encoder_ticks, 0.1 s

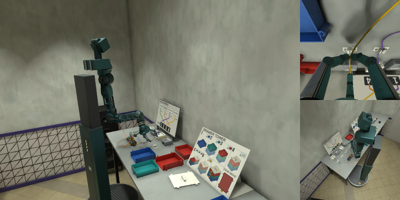R joints 58 -4 107 -25 -81 -92, 264 -313 76, 39 -14 -91, 72 66 21, 42, tips 0 -10 153, 9 5 152, -58 33 152. Torso joints 781. Base. Camera -809 -1589 825, 64 74 -23, 75 -66 -6
2712,2005,3270,1763,1131,1000,42,0,-10,153,9,5,152,-58,33,152,781,0,0,2048

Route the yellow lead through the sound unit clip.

2716,2001,3286,1742,1096,971,42,0,-10,153,9,5,152,-57,33,152,781,0,0,2048
